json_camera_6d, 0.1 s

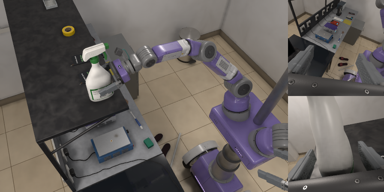R -184 -51 1008, -87 48 -5, -43 -72 55, 94. L 411 220 818, -62 -20 76, 71 -55 44, 94. Camera 1497, 1 -61 -80
{"right": {"position": [-0.184, -0.051, 1.008], "rotation": [-0.229, -0.499, -0.836, -0.430, -0.719, 0.546], "gripper": 0.094}, "left": {"position": [0.411, 0.220, 0.818], "rotation": [-0.330, -0.811, -0.483, 0.709, -0.551, 0.440], "gripper": 0.094}}

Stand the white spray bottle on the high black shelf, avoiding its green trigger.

{"right": {"position": [-0.185, -0.049, 1.010], "rotation": [-0.233, -0.496, -0.836, -0.430, -0.719, 0.546], "gripper": 0.094}, "left": {"position": [0.410, 0.220, 0.818], "rotation": [-0.331, -0.811, -0.483, 0.709, -0.551, 0.440], "gripper": 0.094}}
